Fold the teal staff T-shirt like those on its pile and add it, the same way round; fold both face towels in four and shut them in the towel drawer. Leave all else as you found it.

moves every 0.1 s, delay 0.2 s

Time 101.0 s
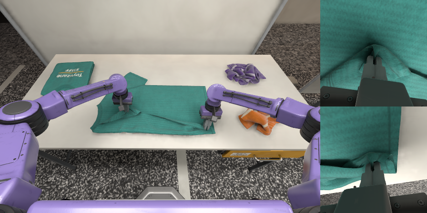C554 R562669336499596471600500498005e610581292 L452668363499600500600501499004e404585300 E500554

R500500477e511500489 L500501478 B517500500
R501500477 L499500476 B518500500
R500500476 L500500476 B518500500
R500500476 L500500476 B518500500
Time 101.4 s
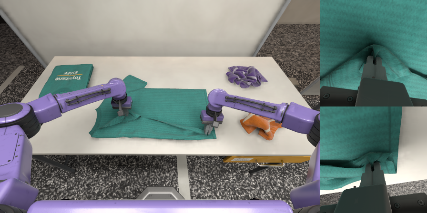C554 R562669329499596471600500499005e614582288 L452668357500600500600500499004e400585298 E500554

R500500476 L500500476 B518500500
R500500476 L500500476 B518500500
R500500476 L500500477 B518500500
R500500477 L500500477e489500491 B517500500
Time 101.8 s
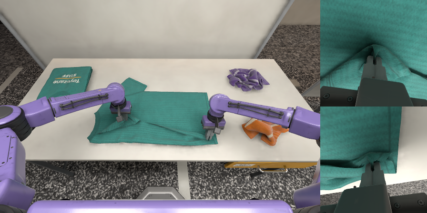C554 R562669322499596471600500499005e617581285 L452668349500600500600500499004e396584295 E500554

R500500477 L500500477 B517500500
R500500478 L500500478 B516500500
R500500479 L500500479 B516500500
R500500480 L500500480 B515500500
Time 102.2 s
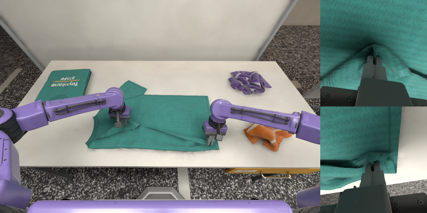C554 R562669314499596471600500499005e620580281 L452668342500600500600500499004e392583292 E500554

R500500480 L500500480 B515500500
R501500481 L500500481 B514500500
R500500482e506502490 L500500482 B513500500
R500500484e506503490 L500500484 B512500500
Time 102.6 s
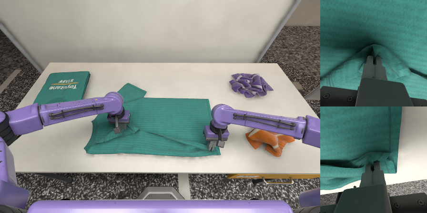C554 R562669308499596471600500499005e622579278 L452668336500600500600500499004e389582290 E500554

R500500485 L500500485 B511500500
R500500486 L500500486 B510500500
R500500487 L500500488 B508500500
R500500489 L499500489 B507500500
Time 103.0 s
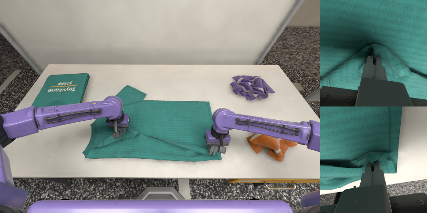C554 R562669303499596471600500499005e624580275 L452668331500600500600500499004e387582288 E500554

R500500491 L500500491e497503496 B506500500
R500500493 L500500493 B505500500
R500501495 L500500495 B504500500
R500500496 L500500496
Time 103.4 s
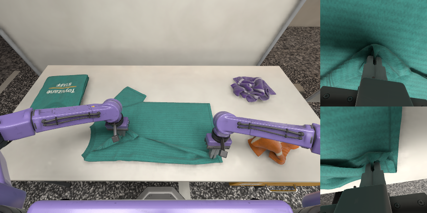C554 R562669299499596471600500499005e625580273 L452668327500600500600500499004e386582286 E500554

R500500497
hold
hold
hold
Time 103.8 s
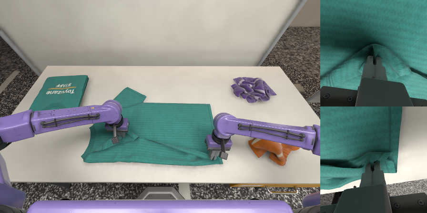C554 R562669298499596470600500499005e626580272 L452668325500600500600500499004e385582285 E500554

hold
hold
R500494495498500500500 L500487490496500500500
R500488491496500500500 L500475480492500500500
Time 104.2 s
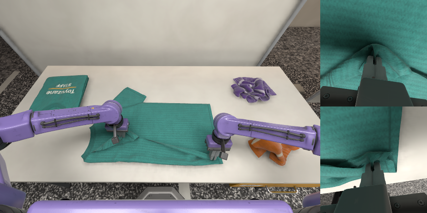C554 R562669298499596471600500499005e626580272 L452668325500600500600500499004e385582286 E500554

R501484487494500500500 L500464471488500500500
R501483485493500500500 L501462467486500500500
R501483484493500500500 L500463465485500500500e494486494
R500485483493500500500 L500465465485500501500
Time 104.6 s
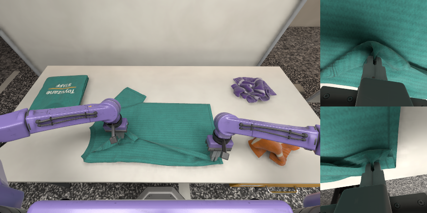C554 R562666296499595468600500499005e626579272 L452662321500600494600500499004e384579284 E500554

R500487483493500500500 L500468464485501501500
R500489481492500500500 L500469463486501500500
R500491480492500500500 L499472460486501500500
R501492478493500500500 L499473456487500500500
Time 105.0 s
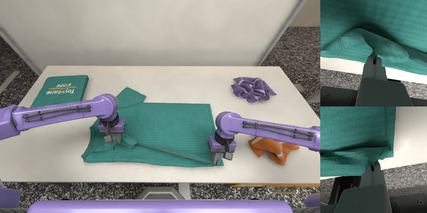C554 R562661291499592461600500498005e627577270 L452651311500598479600500499004e382575283 E500554

R500493475493500500500 L499475452487500501500e490493487
R500494472493500500500 L499476449487500501500
R500495472493500500500 L499478450487500501500
R500496474493500500500 L498480453487500500500
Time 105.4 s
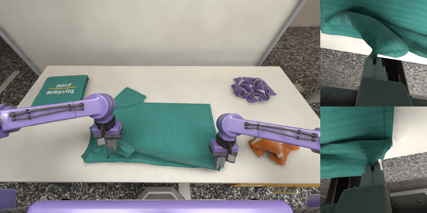C554 R562659284499589454600500498005e628577268 L452643298500594467600500499004e379571279 E500554

R500497479493500500500 L498484462487500500500
R500498484493500500500 L499488471488501500500
L499493482491501500500
R500499496496500500500
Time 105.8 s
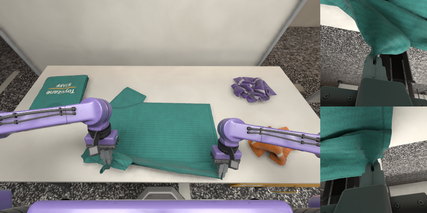C554 R562657276499585448600500498005e629577266 L452636284500589455600500499004e377569275 E500554

hold
hold
hold
hold
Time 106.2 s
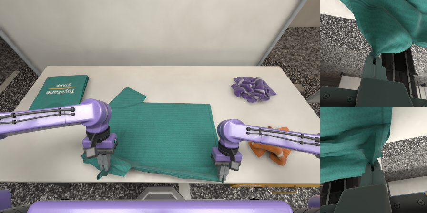C554 R562657274499583444600500498005e629577266 L451634279499585448600500498004e377569275 E500554

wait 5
R500503496 L500506492499500501500
R500505493499500500500 L499511485498500501500
R500507491 L499516481497500500500
R500507491498500500500e501502499 L499517482497500500500e497512495
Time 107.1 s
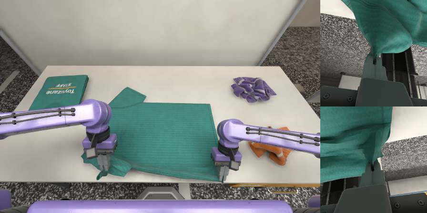C554 R562657273499582443600500498005e629577267 L451635278499585447600500498004e377569275 E500554

R500507493498500500500e499506500 L499517486497500500500
R500506496497500500500 L499516490497500500500
R500505498 L499515494497500500500
R500504499497500500500 L499513497497500500500
